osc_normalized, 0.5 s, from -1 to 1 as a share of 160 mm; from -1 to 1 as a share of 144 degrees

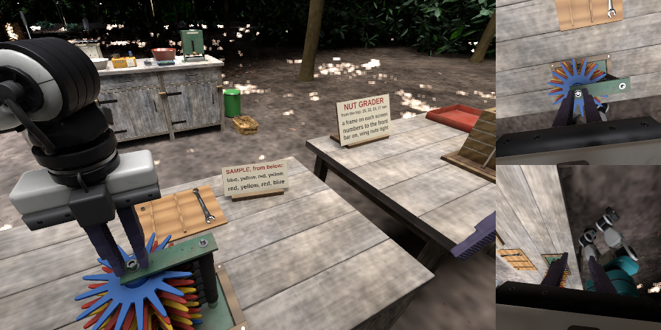R 414 -190 263, -26 43 -87, -86 -51 0, 50. L 284 266 227, 0 0 -100, 70 -72 0, 21. Base. Camera 153 31 533, 78 29 -55, 35 -94 0

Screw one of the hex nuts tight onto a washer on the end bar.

[0.000, 0.000, 0.000, 0.000, 0.000, 0.000, 0.22, 0.000, 0.000, 0.000, -0.001, -0.001, 0.014, 1.00, 0.000, 0.000, 0.000]
